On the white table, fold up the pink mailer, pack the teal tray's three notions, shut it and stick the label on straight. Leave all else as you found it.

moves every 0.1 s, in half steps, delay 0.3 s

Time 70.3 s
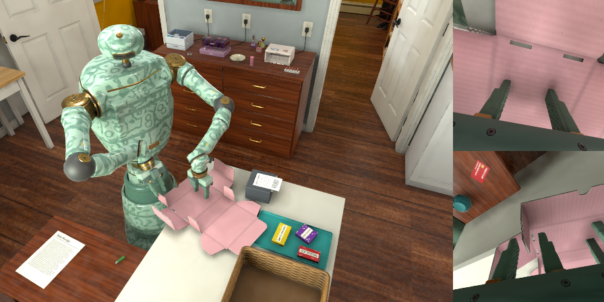C541 R428761474533590471567500574030e380682431 L470774485500600500576500435054e496699549

R503502497500500500497
R503502497
R503502497500500500497
hold
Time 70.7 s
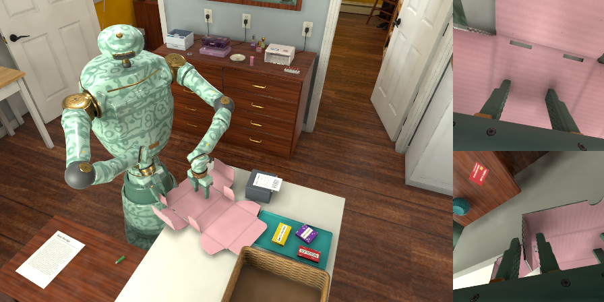C541 R428767474533590470567500574024e378689432 L470774485500600500576500435054e496699549

R501502499501500501497
hold
R501502496501500499497
hold
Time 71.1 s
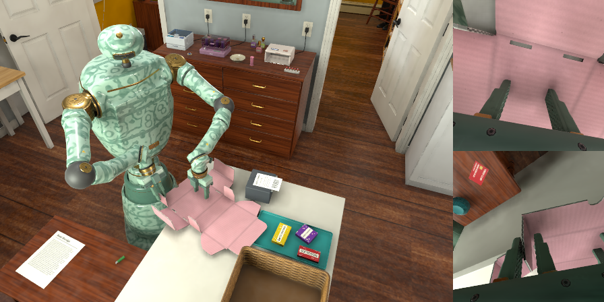C541 R428767474533590470567501574018e378689432 L470774485500600500576500435054e496699549

R501502496500500500497
hold
R503500497500500500497
hold
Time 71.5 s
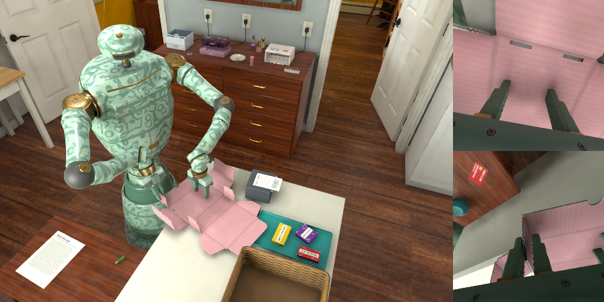C541 R428767474533590471567500574012e377690432 L470774485500600500576500435054e496699549

R503502497501500501497
hold
hold
R503500497501500501507
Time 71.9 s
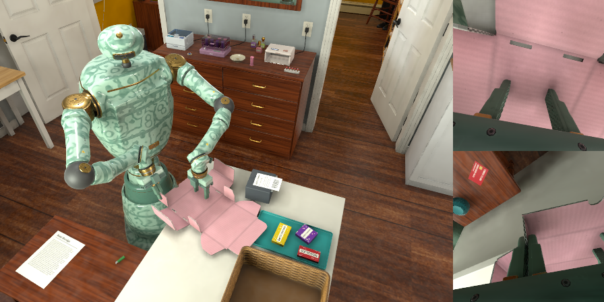C541 R428767474533590470567500574003e377690432 L470774485500600500576500435054e496699549

R507494493504500504500
R513488487508500509500
R520482480511500511500
R527478476510500513507
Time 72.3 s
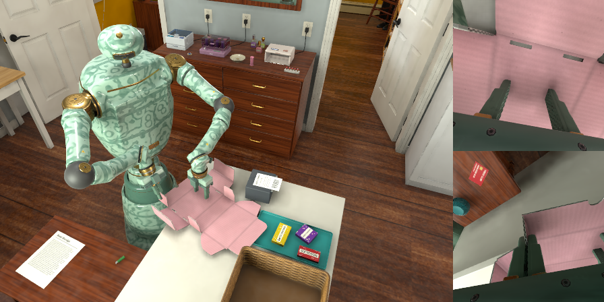C541 R428767474532590471567500575002e377689432 L470774485500600500576500435054e496699549

R531480472511500514500
R536484471513502513500
R538490468513504513500
R538496468511504514500
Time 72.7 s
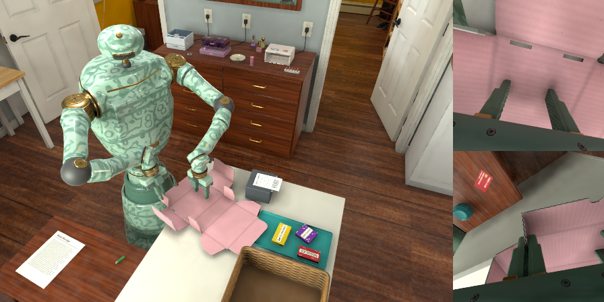C541 R431765471524595479566500575003e377683431 L470774484500600500576500436054e496699549

R538504468511502514500
R538512468513502513507
R537518469513502513500
R533522473511502514500
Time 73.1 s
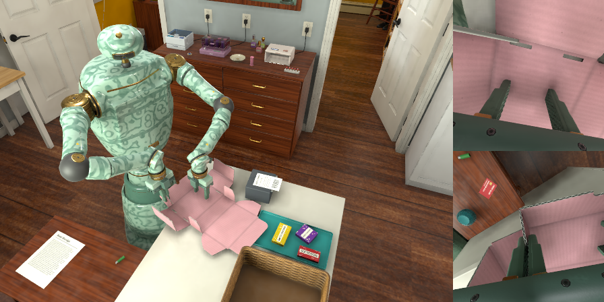C541 R436762467512599489566500575003e378679431 L470774484500600500577499436054e496699549

R527526476510502513500
R523526480508502511500
R517526483507502510500
R514526489506502509500
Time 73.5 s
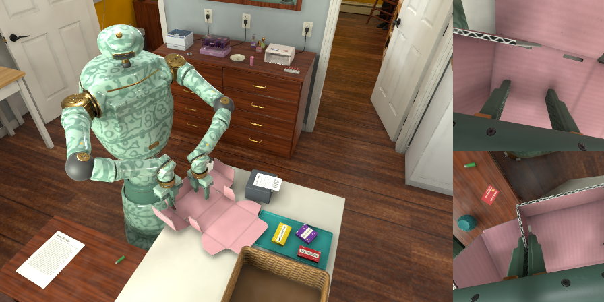C541 R442764462501600499566500575003e383680432 L470774484500600500577499436054e496699549

R510524490504502507500
R507520493503502506500
R504516496
hold
